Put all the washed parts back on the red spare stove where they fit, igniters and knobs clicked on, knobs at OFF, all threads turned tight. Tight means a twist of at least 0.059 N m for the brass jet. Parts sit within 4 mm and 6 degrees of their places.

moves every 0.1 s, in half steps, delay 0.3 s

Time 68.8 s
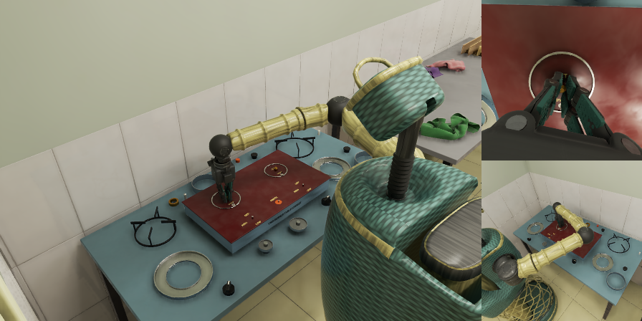C534 R471745556500600501594500535010e585677593

R500498498500602500500e500500500
R500498498500588500500
R500498498500570500500e500500500
R500498498500542500500
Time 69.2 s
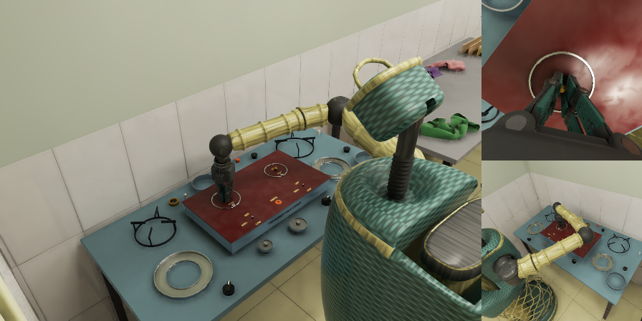C534 R471745556500600500592500461010e585677593

hold
hold
R500498498500484500510
R500498498500464500500
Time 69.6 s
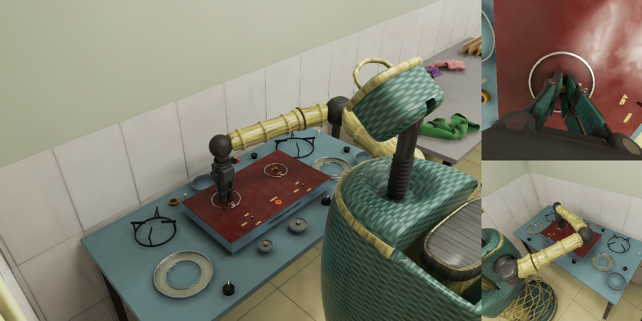C534 R471745556500600500561500421010e585676593

R500498498500434500500e504504501
R500498500500412500500
R500500502500402500500e504504501
R500500500500398500500e504506501
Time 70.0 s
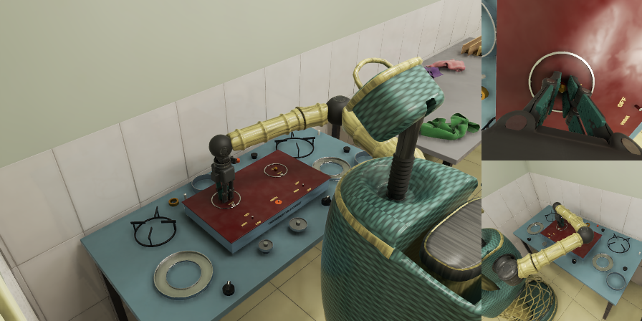C534 R471745556500600501569500428020e585676593

R500500498500400500500e500504500
R500500500500400500500e500502500
R500500500500398500500e500502500
R500500500500398500500e500502500
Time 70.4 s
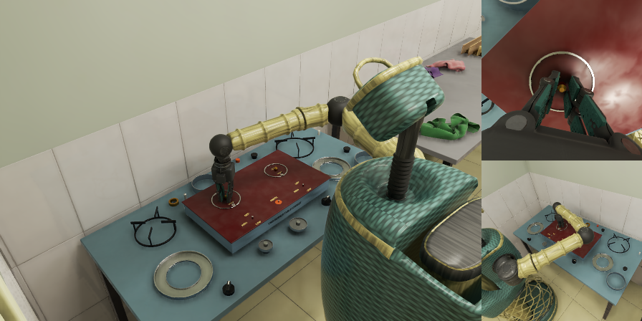C534 R471745556500600500600500490021e585677593

R500500500500398500500e500502500
R500498500500400500500e500500500
R500500500502398500500e500502500
R500500498502400500500e500502500
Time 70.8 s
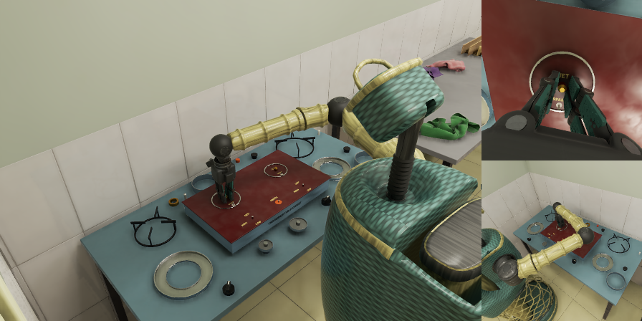C534 R471745556500600500579501562021e585677593

R500500498500398500500e500502500
R500498500500398500500e500500500
R500500500500400500500e500500500
R500500500500398500500e500502500
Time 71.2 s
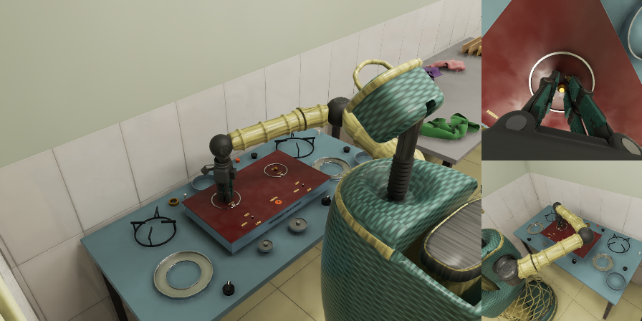C534 R471745556500600500516500599021e585677593

R500500498500398500500e500502500
R500500498502398500500e500502500
R500498500502400500500e500500500
R500498500500398500500e500500500
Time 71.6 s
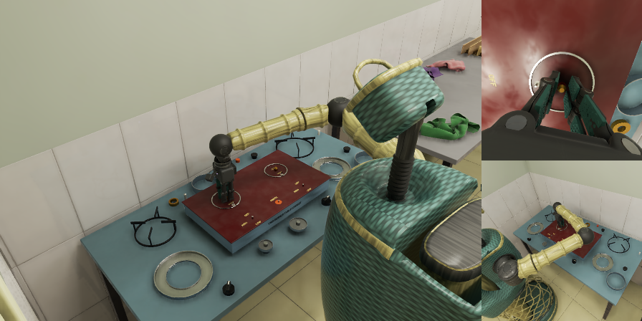C534 R471745556500600499443500582021e585678593

R500500500500398500500e500502500
R500500500500398500500e500502500
R500500500500398500500e500500500
R500500498500400500500e500500500
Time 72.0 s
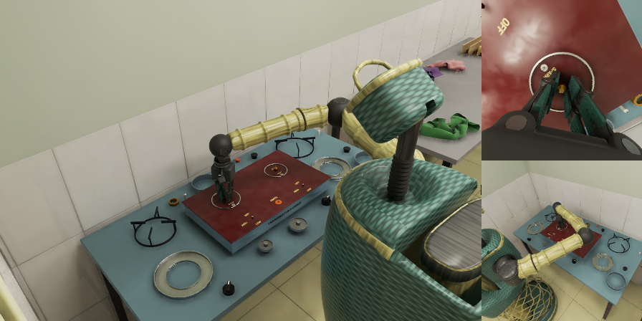C534 R471745556500600500402500521021e585678593

R500500498500398500500e500502500
R500500500500398500500e500502500
R500500500500398500500e500500500
R500498500500398500500e500500500
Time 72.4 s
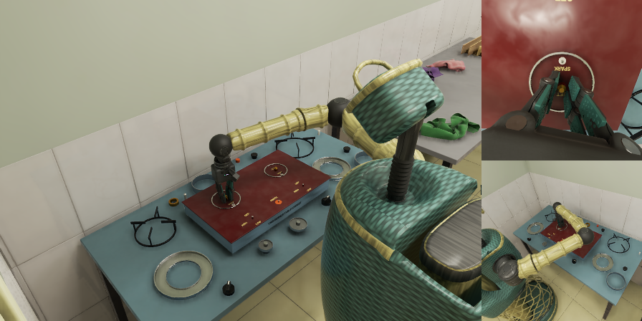C534 R471745556500600500415500448021e585678593

R500500500500406500500e500500500
R500500500500424500500e500502500
R500500500500454500488
R500500498500498500500
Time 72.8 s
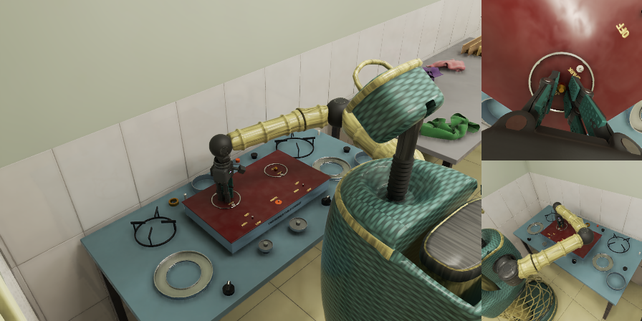C534 R471745556500600500475500403021e585678593

R500498498500540500500
R500498498500576500500e498504500
R500498498500596500500e500508500
R500498498500600500497e500500500
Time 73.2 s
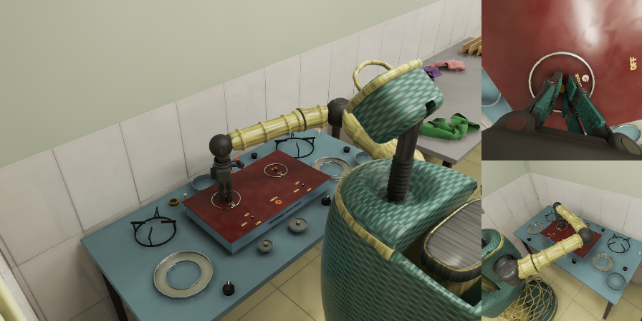C534 R471745556500600500508500400011e585678593

R500498498500600500497e500500500
R500498498500602500500e500498500
R500498498500600500500e500500500
R500498498500578500500
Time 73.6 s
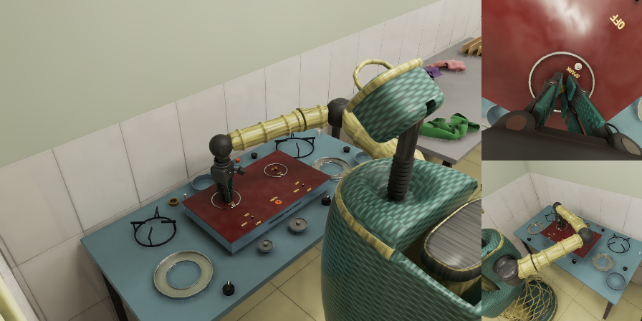C534 R471745556500600500447500415011e585678593

R500498498500552500500e500498500
R500498498500538500500
R500498498500534500500e500502500
R500498498500534500500
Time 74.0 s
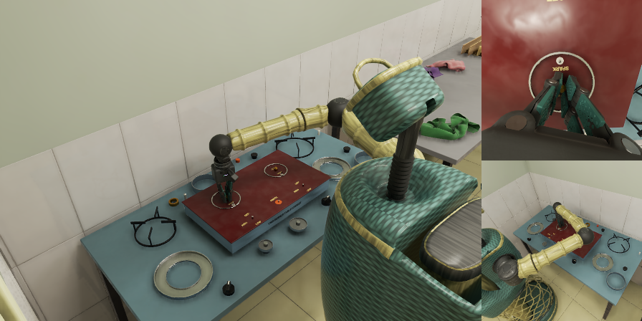C534 R471745556500600500405500469010e585678593

R500498498500534500500
R500498498500544500500
R500498498500570500500e498506500
R500498498500592500500e500510500
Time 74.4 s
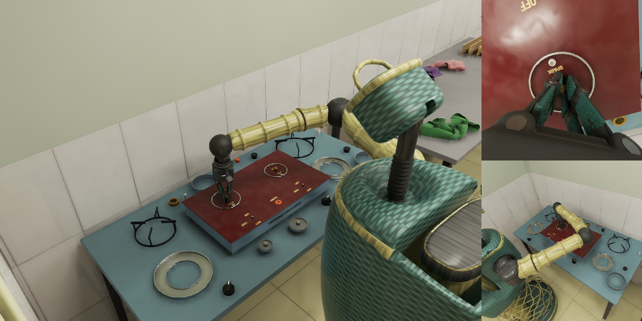C534 R471745556500600500400500496010e585678593

R500498498500600500500e500502500
R500498498500600500500e500502500
R500498498500602500500
R500498498500602500500e500500500
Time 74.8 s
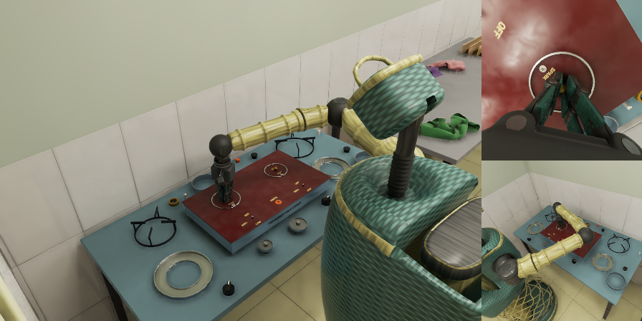C534 R471745556500600500410500544010e585678593

R500498498500602500500
R500498498498602500500e500500500
R500498498500600500500e504504501
R500498498500602500500
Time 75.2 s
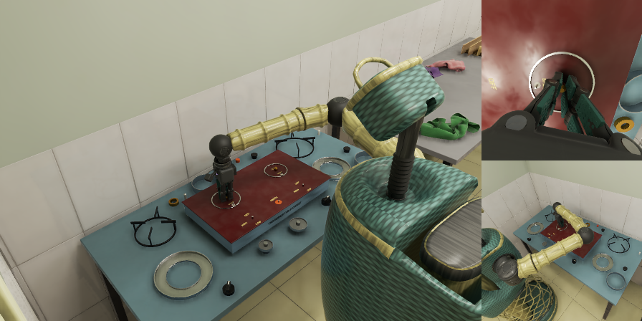C534 R471745556500600500465500594010e585678593

R500498498500596500500e500500500
R500498498500582500500
R500498498500564500500e500502500
R500500500500488500500e500502500
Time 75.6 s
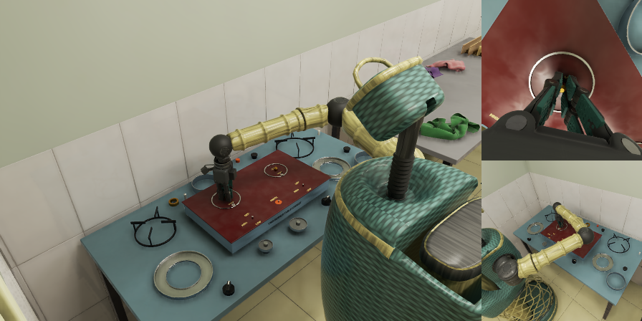C534 R471745556500600500539500592010e585677593

hold
hold
hold
hold
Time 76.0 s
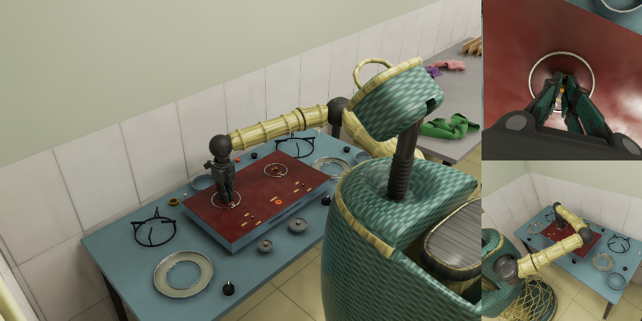C534 R471745556500600500567500575011e585677593

R500500498500514500500
R500500498500526500500
R500500498500532500500e500500500
R500500500500530500500
R500500500500520500500
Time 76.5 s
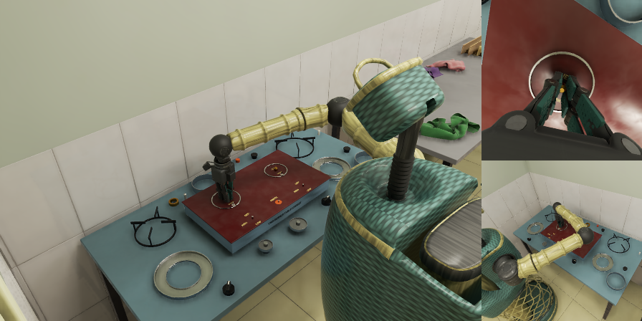C534 R471745556500600500565500576011e585677593

hold
hold
R500500500500514500500e500504500
R500500500500526500500
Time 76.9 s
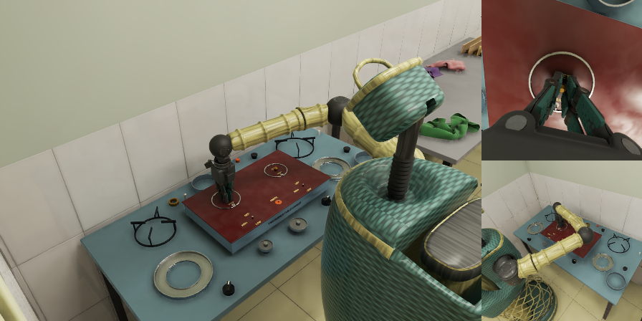C534 R471745556500600500578500562011e585676593

R500500500500532500500e500502500
R500500500500532500500
R500500500500520500500
hold
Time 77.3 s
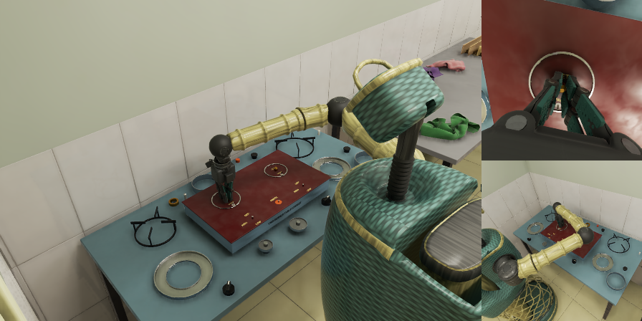C534 R471745556500600500584500554011e585677593

hold
R500498500500514500500e500502500
R500498500500528500500
R500500500500534500500e500502500
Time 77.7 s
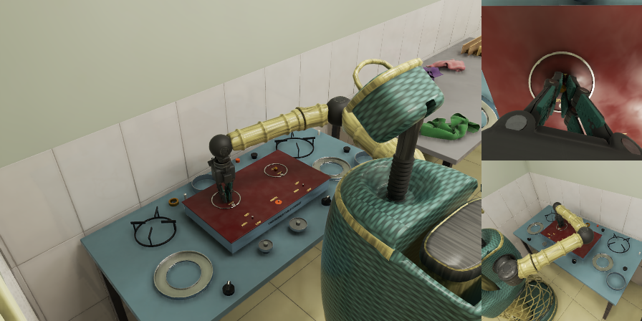C534 R471745556500600500591500541010e585677593

R500500498500532500500
R500500500500520500500
R500500500500510500500
hold
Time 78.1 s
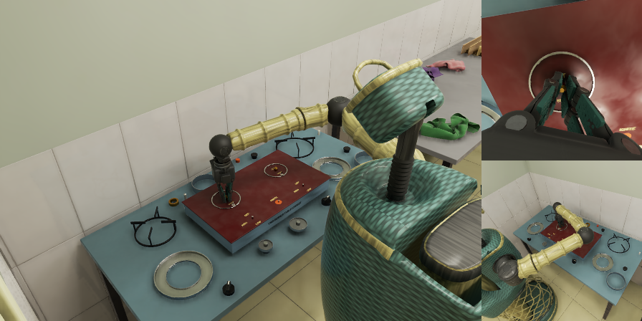C534 R471745556500600500596500527011e585677593

hold
R500498500500500500510
R500498500500500500509
hold
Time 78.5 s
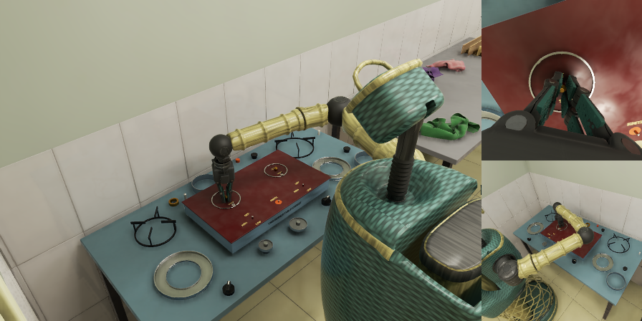C534 R471745556500600500598500517011e585677593

hold
R500500498
hold
hold
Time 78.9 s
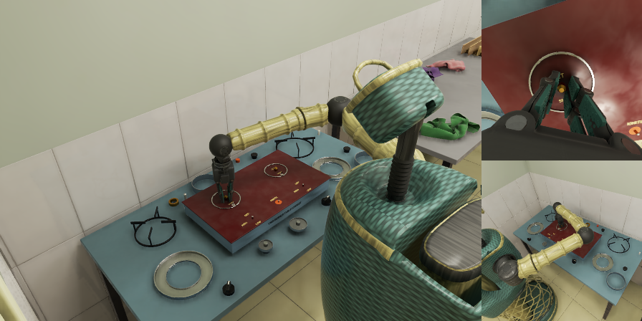C534 R471745556500600500599500517020e585676593

hold
R500492500
R498484500
R494468503500502500500
R487458508500506500500e494480497
R471462520500514500500e479488493
R452474533500524500509e466492489
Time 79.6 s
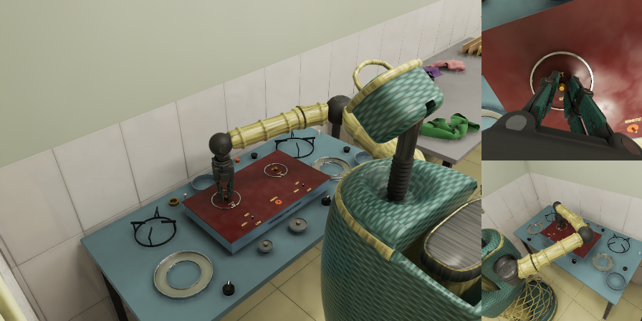C534 R471743556500600500599500517020e585675593

R430494548500534500500e445500481
R417510558500540500500e436508477
R412522561502544500500e423514470
R408524563502544500500e420514465
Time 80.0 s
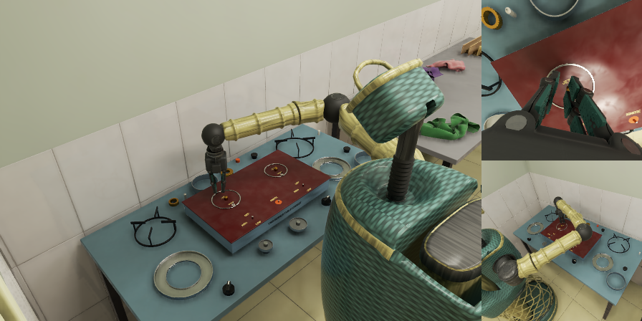C534 R463736561500600499600500503023e581672591

R410526563502544502500e418516461
R415528560502542502500e422524458
R428534550502536502500e428528460
R443538538502528502500
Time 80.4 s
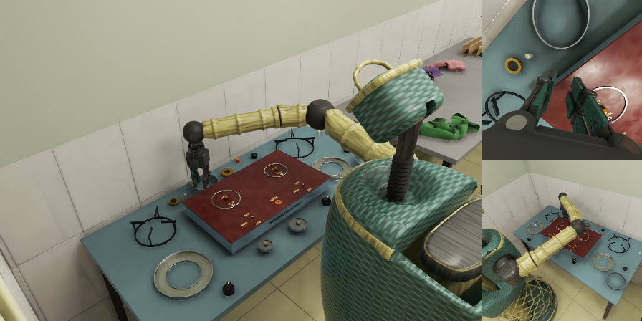C534 R443740574501600499596499472029e565675584

R465542525502518502500
R484536512502508502500
R495526505502504502500
R498516500
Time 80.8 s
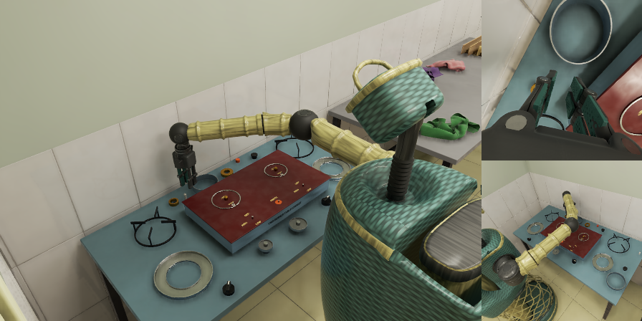C534 R429747584501600499586498449029e549680575

R500510500
R500508500
hold
R500502500
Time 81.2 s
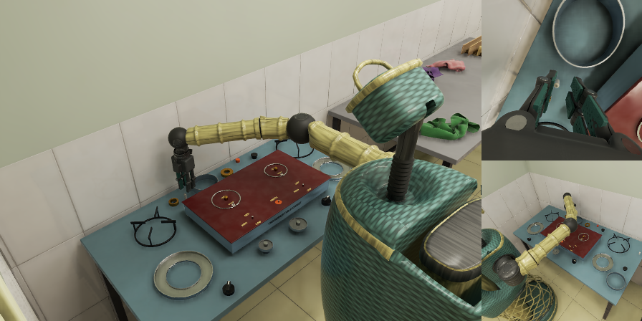C534 R428752585500600499585499447029e546682573

hold
hold
hold
R500504500500504500500
R498510502500508500500
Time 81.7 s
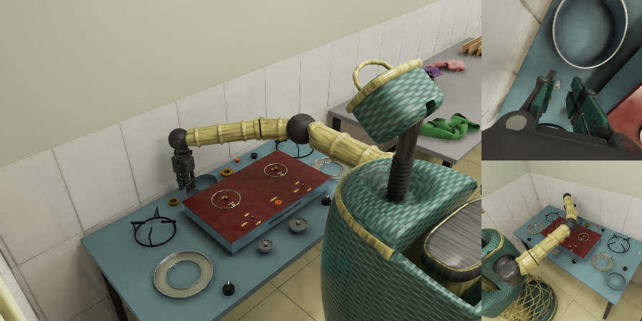C534 R427753585500600500585500447029e546683573

R497522505500512500500e497520496
R497530506500514500500
R499532504500510500500
R498526500
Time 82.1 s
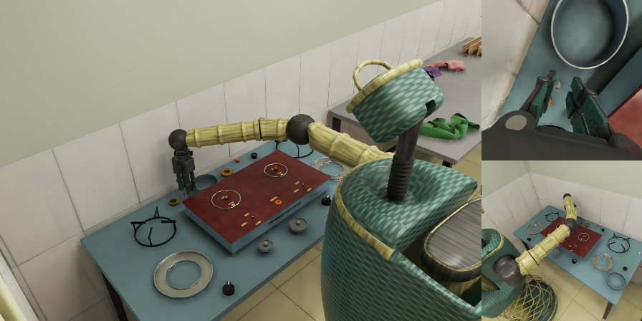C534 R427755585500600500583500444029e546683573

R500520498
R500512500
hold
hold
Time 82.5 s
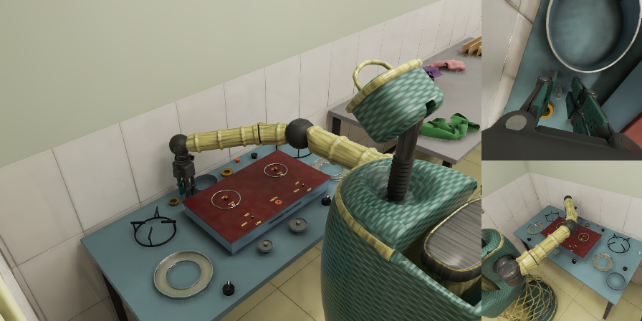C534 R427761586500600499579499439029e545687572

R500498498500502502471
hold
R500500500500500500500
hold
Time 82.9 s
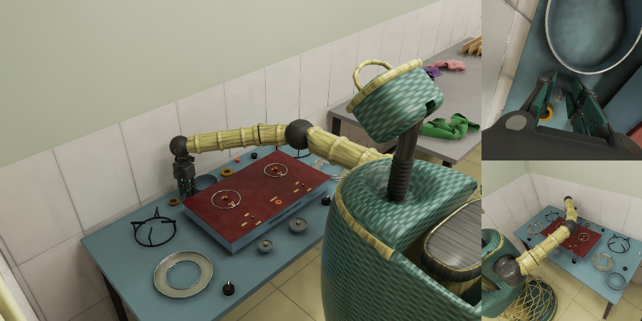C534 R427762586500600500579500439029e545688572

hold
hold
R500492500
R500480500
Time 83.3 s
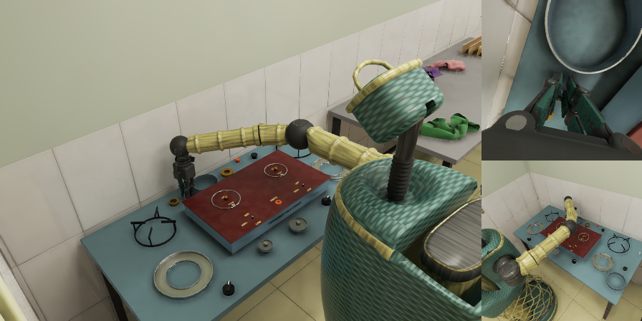C534 R427762586500600500579500438011e545688572

R500454500e505478503
R504434497e509470507
R513422490500496500500
R526424482500492500500e531458522
R548438467500486500500e553468535
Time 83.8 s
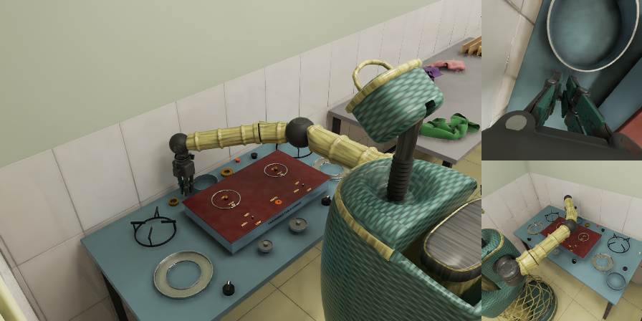C534 R427758586500600500579500439011e546686573

R568458454500480498500e568474541
R583472444498476498500e579478544
R590480437498474498500e587484542
R592482435498474498500e582488537
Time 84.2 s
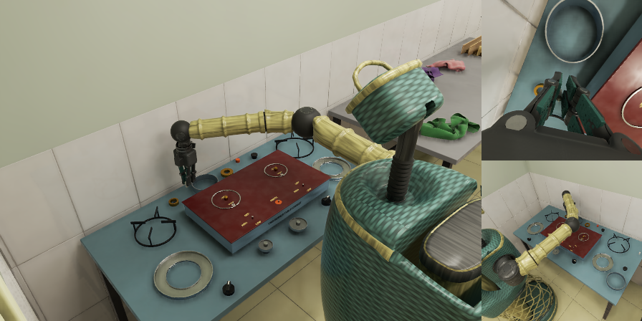C534 R433742582499600500582501443011e553677578

R594484434498472498500e577486532
R592482435498472498500e572484526
R592482435498472498500e570486523
R585486440497476496500e559494518
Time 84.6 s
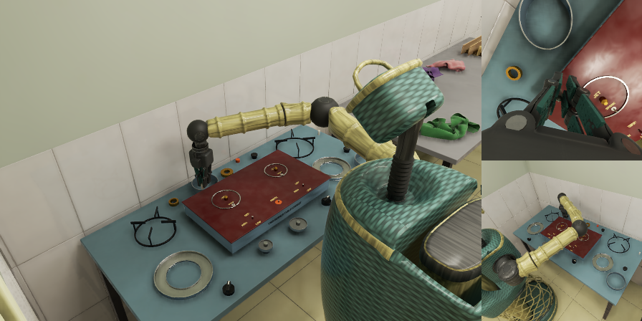C534 R452737570499600501591501459011e571673587

R576492449497478496500e553498515
R551504463500484498500e536500509
R529514478500490498500e519506505
R513514490
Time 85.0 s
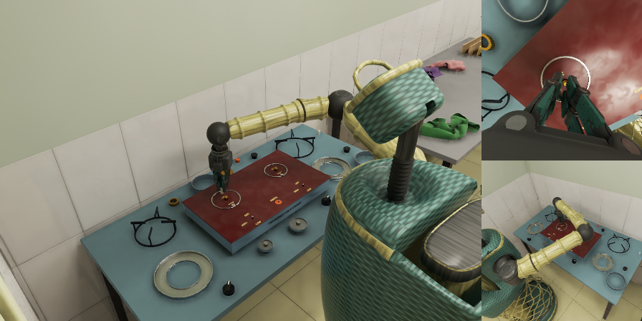C534 R471733557499600500598501478011e586670593

R503510495
R500512498
R500510498
R500512500
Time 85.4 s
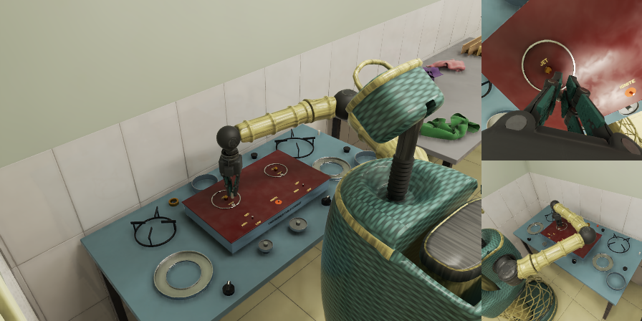C534 R479735552500600500599500486011e591670594

R500512500
R500510500
R500506498
R500504498
